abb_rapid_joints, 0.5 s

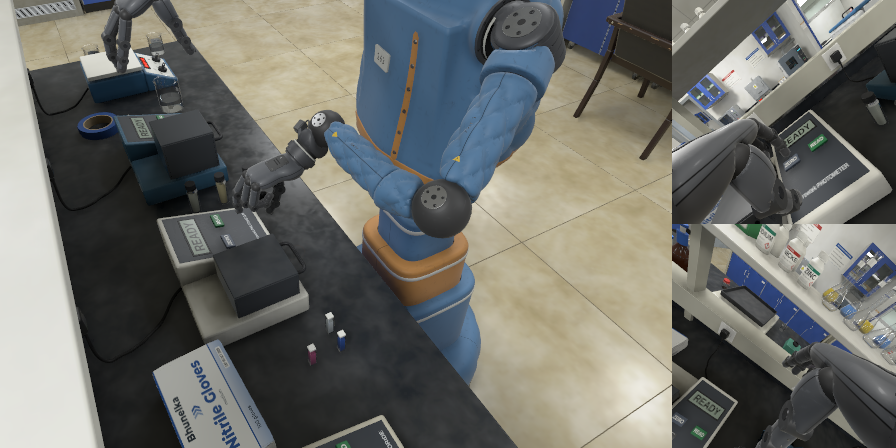R joints 99 13 -67 78 58 -97 56, 595 -49 434, 0 0 -100, 100 0 0, 96, tips 17 -13 122, 29 106 124, 6 107 125, -18 107 121. L joints 57 28 -85 115 2 -88 85, 493 63 127, 31 0 -95, -95 0 -31, 30, tips 16 -14 123, 26 -78 125, 6 -44 75, -13 -40 67. Torso joints 457. Camera 715 810 800, -35 -64 -69, -88 48 0
T_ROB_R: MoveAbsJ [99.2,13.5,-66.9,77.8,58.0,-97.1,56.2], vmax, fine, tool0;
T_ROB_R: g_MoveTo 96.0;
T_ROB_R: Set_thumb [16.8,-12.7,121.9];
T_ROB_R: Set_index [29.1,105.9,123.5];
T_ROB_R: Set_middle [5.6,107.0,124.6];
T_ROB_R: Set_ring [-18.0,106.8,121.1];
T_ROB_L: MoveAbsJ [57.4,27.6,-84.7,115.4,2.1,-87.9,84.8], vmax, fine, tool0;
T_ROB_L: g_MoveTo 29.8;
T_ROB_L: Set_thumb [16.3,-14.5,123.1];
T_ROB_L: Set_index [26.3,-77.6,124.6];
T_ROB_L: Set_middle [5.6,-44.0,74.5];
T_ROB_L: Set_ring [-13.1,-40.2,66.5];
Set_torso [456.5];

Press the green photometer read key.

T_ROB_R: MoveAbsJ [99.1,13.5,-66.9,77.9,58.0,-97.1,56.3], vmax, fine, tool0;
T_ROB_L: MoveAbsJ [58.9,17.3,-81.3,97.0,14.0,-81.7,79.4], vmax, fine, tool0;
T_ROB_L: Set_thumb [16.5,-13.9,123.1];
T_ROB_L: Set_index [25.9,-77.4,124.5];
T_ROB_L: Set_middle [5.6,-43.8,74.1];
T_ROB_L: Set_ring [-13.3,-40.1,65.8];
